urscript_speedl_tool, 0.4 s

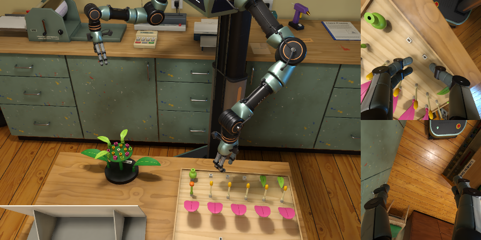R -417 867 1623, 0 100 0, 44 0 -90, 126, tips 0 -75 146, 12 74 147, -12 74 147. L 187 1011 984, 1 100 7, 77 -5 64, 33, tips 0 25 146, 12 -25 147, -12 -24 147. Base. Camera 1111, 0 62 78, 100 0 0

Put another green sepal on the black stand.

speedl(in_tool([0.000, 0.001, 0.000, 0.00, 0.00, 0.00]), a=5) # right
rq_move(0) # right
set_thumb([0.000, 0.000, 0.000]) # right
set_index([0.000, 0.000, 0.000]) # right
set_middle([0.000, 0.000, 0.000]) # right
speedl(in_tool([-0.203, 0.178, 0.034, 0.05, -0.07, 1.35]), a=5) # left
rq_move(189) # left
set_thumb([0.000, 0.000, 0.000]) # left
set_index([0.000, 0.000, 0.000]) # left
set_middle([0.000, 0.000, 0.000]) # left
set_base([0.000, 0.000, 0.000])
